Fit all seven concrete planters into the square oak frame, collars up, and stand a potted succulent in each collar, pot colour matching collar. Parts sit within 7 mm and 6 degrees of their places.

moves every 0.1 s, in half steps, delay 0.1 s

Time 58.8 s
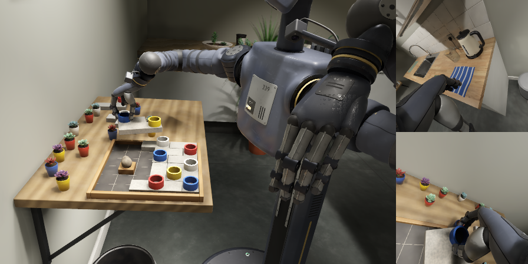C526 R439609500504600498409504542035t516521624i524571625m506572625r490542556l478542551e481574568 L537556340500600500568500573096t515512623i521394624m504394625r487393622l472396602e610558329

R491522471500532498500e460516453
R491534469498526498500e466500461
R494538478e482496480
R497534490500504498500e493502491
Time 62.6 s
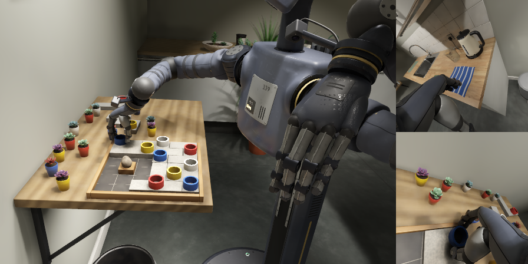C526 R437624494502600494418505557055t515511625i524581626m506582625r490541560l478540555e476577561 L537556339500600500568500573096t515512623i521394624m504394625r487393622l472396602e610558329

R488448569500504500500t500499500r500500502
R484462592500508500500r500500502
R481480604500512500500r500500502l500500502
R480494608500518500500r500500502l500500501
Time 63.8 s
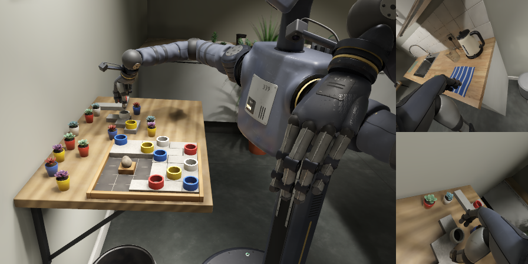C526 R425615554499600496458504591060t515509624i524584625m506584625r490540565l479539560e500562583 L537556340500600500568500573096t515512623i521394624m504394625r487393622l472396602e610558329

R488498567502538500500
R488500563504538500500
R487502559502538500500
R489500557502538500500
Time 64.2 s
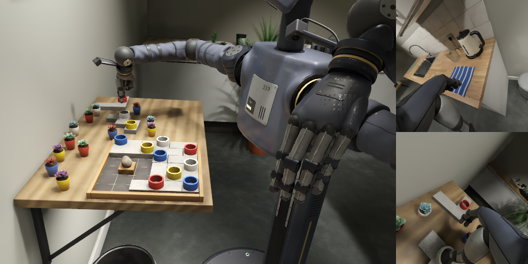C526 R422615569499600497486502599060t515509624i524584625m506584625r490540565l479539560e498563582 L537556340500600500568500573096t515512623i521394624m504394625r487393622l472396602e610558329

R491498557502538498500e479502490
R491500553502536498500
R489500551502536500500
R491502551502538500500
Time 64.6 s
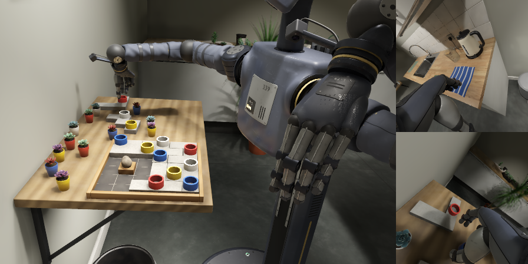C526 R420614580499600498511502599060t515509624i524584625m506584625r490540565l479539560e495564580 L537556340500600500568500573096t515512623i521394624m504394625r487393622l472396602e610558329

R490500549502538500500
R490502547502538498500
R490504547502536498500
R489512553502534500500
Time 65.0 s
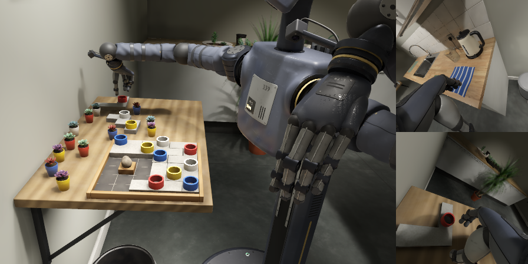C526 R418615591500600499539501592060t515509624i524584625m506584625r490540565l479539560e488566575 L537556340500600500568500573096t515512623i521394624m504394625r487393622l472396602e610558329

R487518561502530500500
R491528553502520500500
R495534535
R497524516
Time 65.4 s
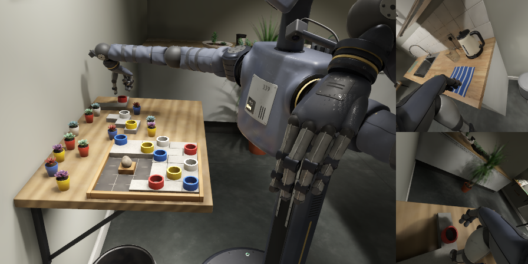C526 R415619603500600499558500581060t515509624i524584625m506584625r490540565l479539560e480569568 L537556340500600500568500573096t515512623i521394624m504394625r487393622l472396602e610558329

hold
hold
hold
R500516500t500502500i500498500m500497500
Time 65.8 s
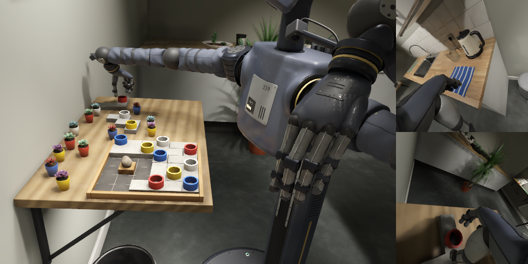C526 R415622605500600500559500581060t515509624i524584625m506584625r490540565l479539560e479570567 L537556339500600500568500573096t515512623i521394624m504394625r487393622l472396602e610558329

R500532500t500505500i500495500m500495500
R500534500m500495500
R500524500t500505500i500495500m500495500
R500514500t500504500i500495500m500495500
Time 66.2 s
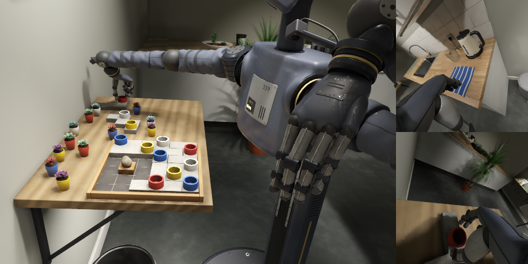C526 R415627605500600500559500581053t515512624i524580625m506580625r490540565l479539560e478572566 L537556340500600500568500573096t515512623i521394624m504394625r487393622l472396602e610558329

Rt500504500i500495500m500495500
Rt500504500i500495500m500495500
Rt500504500i500495500m500495500
Rt500504500i500495500m500495500
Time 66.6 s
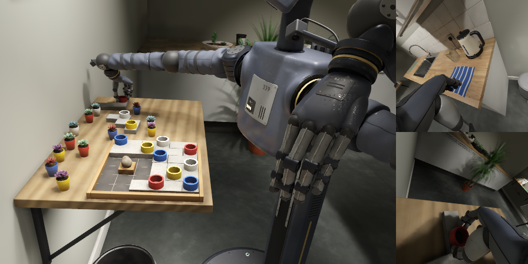C526 R415629605500600500559500581042t515517625i524574625m506574625r490540565l479539560e478572565 L537556340500600500568500573096t515512623i521394624m504394625r487393622l472396602e610558329

Rt500499500i500494500m500499500
Rt500507499i499497499m500496499
Rt501523494i498490497m500489496r500500498l500500498
Rt503538488i498484495m499483493r500500497l501500497
Rt504541485i498481494m499481492
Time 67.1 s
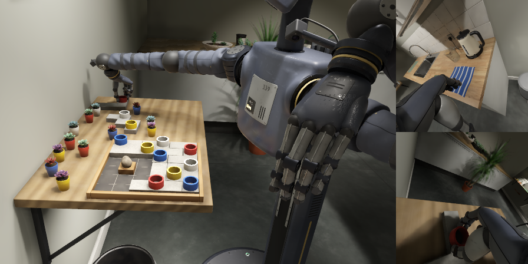C526 R415629605500600500558500581036t515520624i524570625m506571625r490540564l479539558e478572565 L537556340500600500568500573096t515512623i521394624m504394625r487393622l472396602e610558329

R502486500t504541485i498480494m499479492r500500497l501501497
R502464500r500500497
R501436494i497480494l500500498
R504414482500496500500t504541484r500500497l500500498
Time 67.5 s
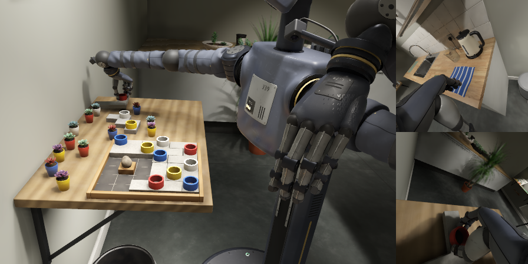C526 R415623604500600500558499581035t515519625i524569625m505570625r491540560l479540555e479570567 L537556340500600500568500573096t515512623i521394624m504394625r487393622l472396602e610558329

R507408467498486502500
R508420453498472502500r499501497l500501498e538468539
R509444445498466502500
R511466443498464500500
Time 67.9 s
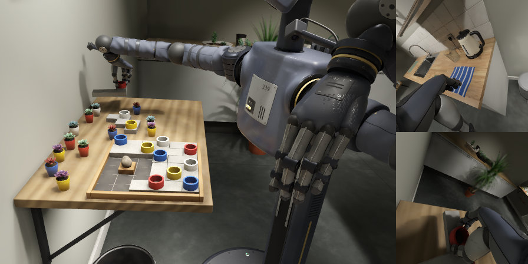C526 R416606595499600501543500590035t516520624i523569625m505570625r490541557l479540553e486564574 L537556340500600500568500573096t515512623i521394624m504394625r487393622l472396602e610558329

R509478443498462500500r500501499l500501499
R509486443498462502500
R509492443498464502500
R509494441498464500500t503541484r500502499l500501499
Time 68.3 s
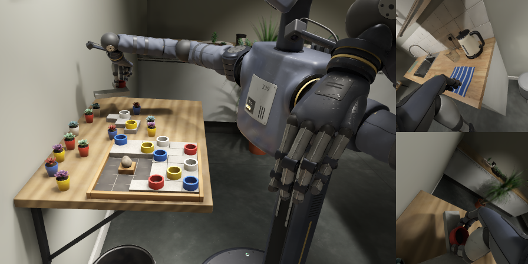C526 R418604583499600500516500599035t516520624i523569625m505570625r490541557l478541552e492563579 L537556340500600500568500573096t515512623i521394624m504394625r487393622l472396602e610558329

R509494441498462500500
R509496441498462502500
R509496441498464502500
R511494441498464500500
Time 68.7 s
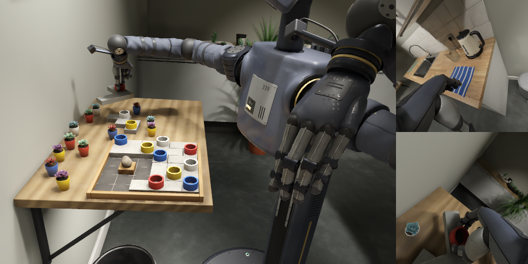C526 R420604570498600500487500599035t516520624i523569625m505570625r490543556l478542551e496562581 L537556340500600500568500573096t515512623i521394624m504394625r487393622l472396602e610558329

R509496441496464500500
R509496443496464500500
R509496443498462500500
R509496441498462500500
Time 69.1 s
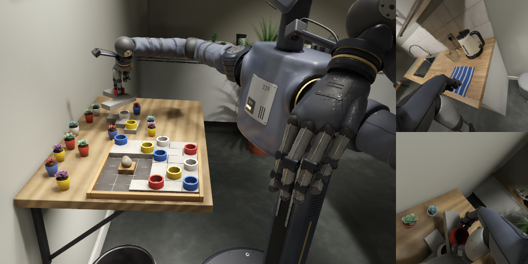C526 R422604557498600499460500591035t516520624i523569625m505570625r490543556l478542551e498561583 L537556340500600500568500573096t515512623i521394624m504394625r487393622l472396602e610558329

R509496441498464500500
R511496441498464500500
R511496441498464500500t502541484m500481492
R509496443498464500500
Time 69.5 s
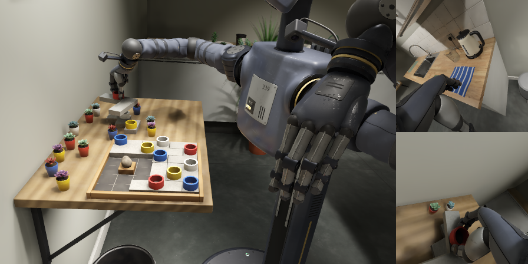C526 R424604544498600498436500577035t515520624i523569625m505570625r490543556l478542551e499561583 L537556340500600500568500573096t515512623i521394624m504394625r487393622l472396602e610558329

R509496443496462498500
R509496441496462498500
R509494441498464500500
R509496441498464500500
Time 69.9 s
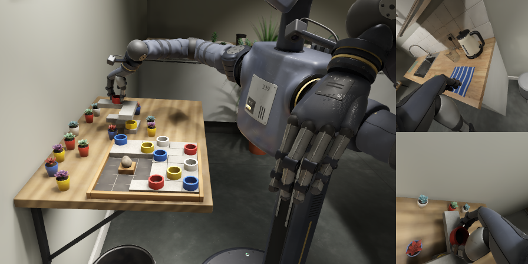C526 R426604531499600497417501556035t514520624i523569625m505571625r490543556l478542551e498561582 L537556340500600500568500573096t515512623i521394624m504394625r487393622l472396602e610558329

R509496443498462498500
R509496443498462498500
R509496443498464500500
R509496441498464500500
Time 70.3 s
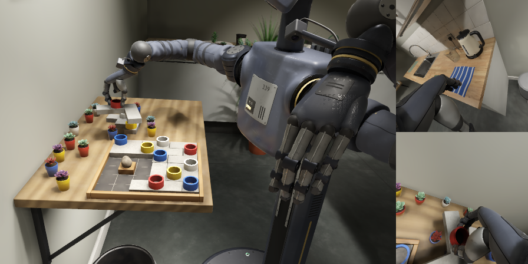C526 R428604518500600496405501530035t514520624i523569625m505571625r490543556l478542551e496563581 L537556340500600500568500573096t515512623i521394624m504394625r487393622l472396602e610558329

R509496441498464498500e483500491
R509496441498464498500
R509496441498462498500
R509496443498462498500
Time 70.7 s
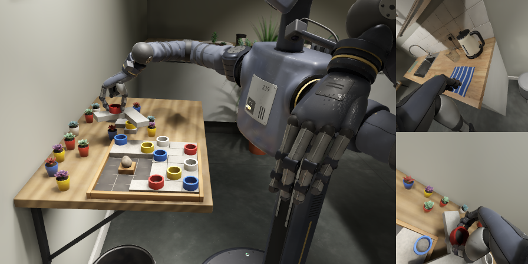C526 R430604505502600496400502502035t514520624i523569625m505571625r490543556l478542551e492563578 L537556340500600500568500573096t515512623i521394624m504394625r487393622l472396602e610558329

R509496443498464498500
R509496443498464498500
R509498441498464498500
R509496441500464498500
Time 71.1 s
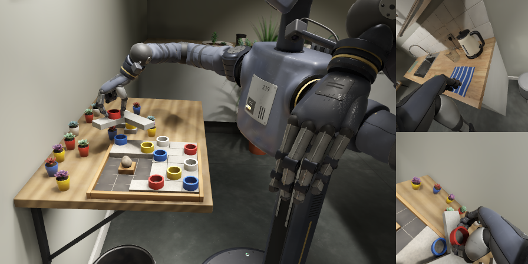C526 R432604494504600496403502477035t514520624i523569625m505571625r490543556l478542551e488565576 L537556340500600500568500573096t515512623i521394624m504394625r487393622l472396602e610558329

R509496441500462498500
R509496441498462498500
R509496443498464498500
R509496443500464500500
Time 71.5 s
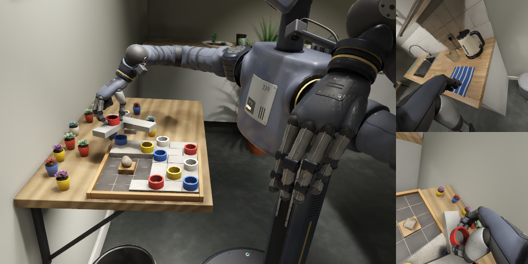C526 R434604479506600496415503447035t514520624i523569625m505571625r490543556l478542551e481568569 L537556340500600500568500573096t515512623i521394624m504394625r487393622l472396602e610558329

R509500439500464500500e467506465
R510504435500464498500e467508463
R510514431500468498500e464514453
R512530427500476498500e463520447
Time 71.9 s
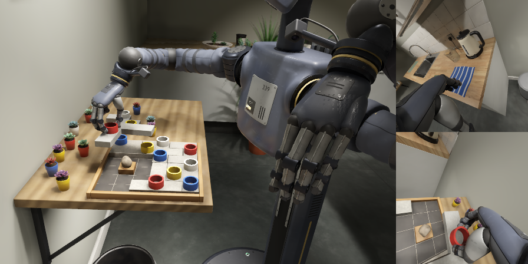C526 R436606465507600498432503427035t514520624i523569625m505571625r490543556l478542551e473571560 L537556340500600500568500573096t515512623i521394624m504394625r487393622l472396602e610558329

R511540439500486498500
R507540465500494500500
R503530488
hold
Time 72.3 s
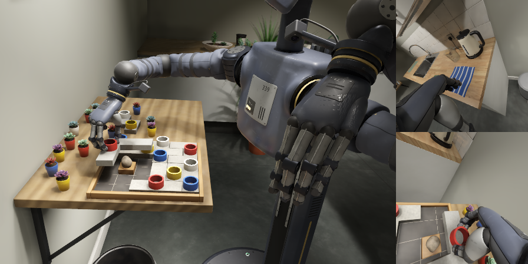C526 R438615456507600498437503422035t514520624i523569625m505571625r490543556l478542551e470575553 L537556339500600500568500573096t515512623i521394624m504394625r487393622l472396602e610558329

hold
hold
hold
R502496500
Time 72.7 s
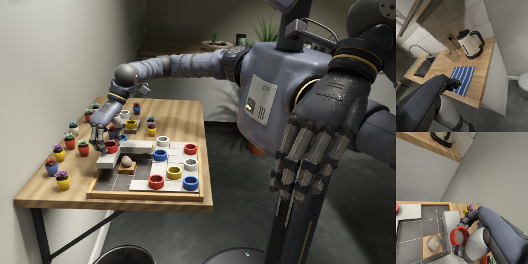C526 R438615456507600498437503422035t514520624i523569625m505571625r490543556l478542551e470575554 L537556339500600500568500573096t515512623i521394624m504394625r487393622l472396602e610558329

R502498500
R502502496504500502500
R503508490506500503500
R503512492506500503500
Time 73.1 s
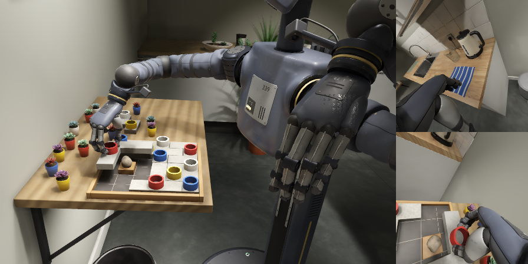C526 R438616455505600500437503422035t514520624i523569625m505571625r490543556l478542551e469576552 L537556340500600500568500573096t515512623i521394624m504394625r487393622l472396602e610558329

R502518498
R500518502
R500514502
hold
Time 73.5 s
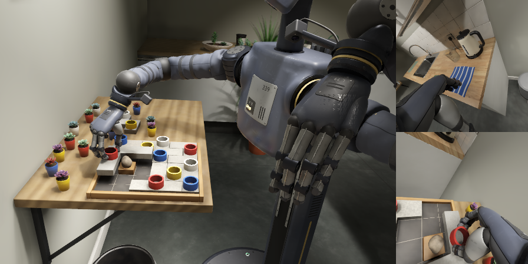C526 R438621455505600501437504422035t514520624i523569625m505571625r490543556l478542551e469578552 L537556340500600500568500573096t515512623i521394624m504394625r487393622l472396602e610558329

hold
hold
R502496500
hold
R502496500
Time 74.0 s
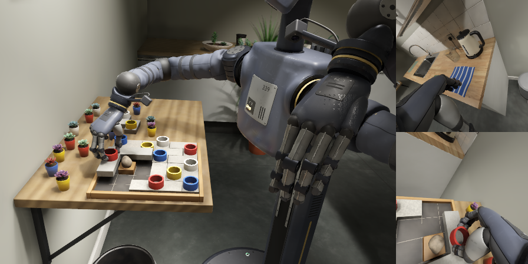C526 R438621455505600501437504422035t514520624i523569625m505571625r490543556l478542551e469578552 L537556340500600500568500573096t515512623i521394624m504394625r487393622l472396602e610558329

hold
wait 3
R500498500500500500500
R500502500t505541484m500480493
R502506502
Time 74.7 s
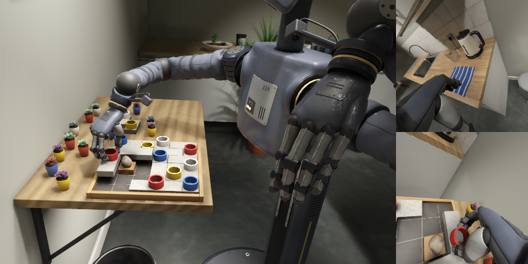C526 R438621455504600501437503422035t514520624i523569625m505571625r490543556l478542551e469578552 L537556340500600500568500573096t515512623i521394624m504394625r487393622l472396602e610558329

R502506502
R502506500
R500508500
R500508502
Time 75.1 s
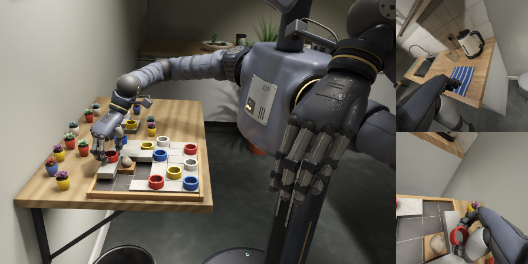C526 R438623455504600501437503422035t515520624i523569625m505571626r490543556l478542551e470579552 L537556340500600500568500573096t515512623i521394624m504394625r487393622l472396602e610558329

R502508502
R502508502
R500506502
R500506502
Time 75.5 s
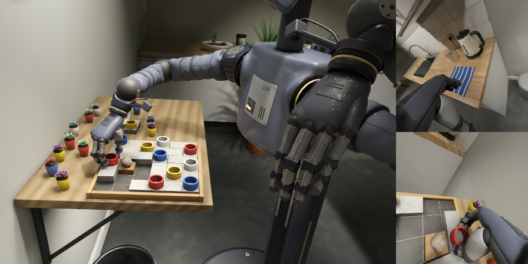C526 R438625455504600501437503422035t515520624i523569625m505571626r490543556l478542551e470580552 L537556340500600500568500573096t515512623i521394624m504394625r487393622l472396602e610558329

R502502500
hold
hold
Rt504540485i498481494m500481492
